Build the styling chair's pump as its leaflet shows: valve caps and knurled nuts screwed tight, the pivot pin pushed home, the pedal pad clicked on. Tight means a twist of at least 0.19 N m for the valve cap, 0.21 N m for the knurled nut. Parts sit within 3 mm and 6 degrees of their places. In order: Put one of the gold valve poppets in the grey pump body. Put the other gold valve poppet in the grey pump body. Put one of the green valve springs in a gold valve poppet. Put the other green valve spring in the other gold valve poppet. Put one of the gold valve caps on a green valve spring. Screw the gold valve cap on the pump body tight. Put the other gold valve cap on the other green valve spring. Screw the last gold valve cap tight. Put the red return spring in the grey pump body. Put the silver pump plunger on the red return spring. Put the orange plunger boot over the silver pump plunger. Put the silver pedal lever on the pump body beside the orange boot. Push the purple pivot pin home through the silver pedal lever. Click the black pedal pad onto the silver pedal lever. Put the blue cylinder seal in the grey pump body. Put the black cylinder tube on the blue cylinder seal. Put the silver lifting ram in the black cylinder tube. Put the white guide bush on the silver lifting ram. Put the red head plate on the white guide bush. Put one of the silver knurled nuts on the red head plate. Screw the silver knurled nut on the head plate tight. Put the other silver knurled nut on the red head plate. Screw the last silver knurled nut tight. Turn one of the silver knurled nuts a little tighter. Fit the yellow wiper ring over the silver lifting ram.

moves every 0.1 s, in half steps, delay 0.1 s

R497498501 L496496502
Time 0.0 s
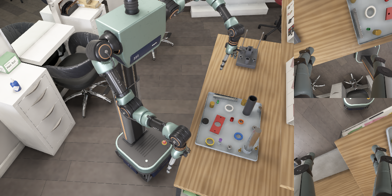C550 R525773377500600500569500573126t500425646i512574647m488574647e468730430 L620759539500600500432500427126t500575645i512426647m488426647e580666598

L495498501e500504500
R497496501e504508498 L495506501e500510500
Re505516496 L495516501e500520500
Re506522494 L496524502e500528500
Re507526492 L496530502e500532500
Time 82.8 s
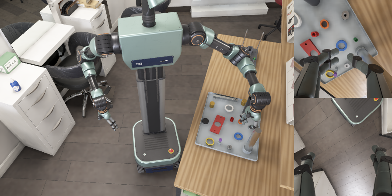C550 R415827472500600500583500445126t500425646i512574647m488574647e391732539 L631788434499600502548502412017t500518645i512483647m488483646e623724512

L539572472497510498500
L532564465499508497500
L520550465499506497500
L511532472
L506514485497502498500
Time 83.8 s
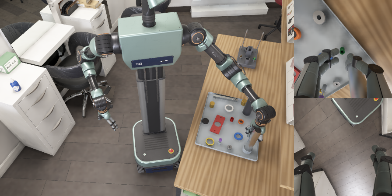C550 R415827472500600500583500445126t500425646i512574647m488574647e391732539 L641807425500600499541500409017t500518645i512483647m488483646e611738498

L498534499
L500528500
L499516502
hold
hold
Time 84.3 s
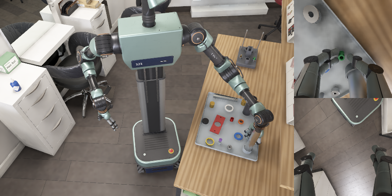C550 R415827472500600500583500445126t500425646i512574647m488574647e391732539 L640814424500600500541500409017t500518645i512483647m488483646e608741496

Lt500496500i500505500m500503500
Lt500495500m500504500
Li500505500
Lt500495500i500506500m500504500
Lt500495500i500505500m500504500
Lt500495500i500506500m500504500
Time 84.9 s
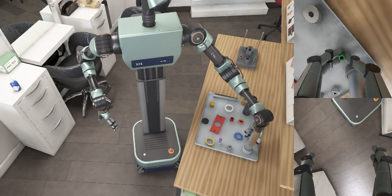C550 R415827472500600500583500445126t500425646i512574647m488574647e391732539 L640814424500600500541500409006t500512645i512489647m488487646e608741496

L499500502t500499499i500502499m500501500
Lt500496498i500504498m500503499
Lt500493496i500505497m500505497
Lt500491496i500505497m500506497
Li500505498m500507497
Lt500495498i500502499m500505498
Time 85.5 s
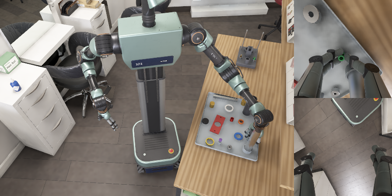C550 R415827472500600500583500445126t500425646i512574647m488574647e391732539 L640814424500600500541500409002t500510645i512493646m488489646e608741496

Li500501500
L499496502m500506498
L498480503
L495462509
L484450523
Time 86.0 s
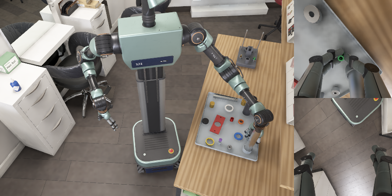C550 R415827472500600500583500445126t500425646i512574647m488574647e391732539 L640813425500600500541500409002t500509645i512493646m488488646e609740496

L471446539
L460438551
L450432555500502500500t500495498i500503499m500507497
L439428546501512503500t500494498m500508497
L432426530501524503500t500493497
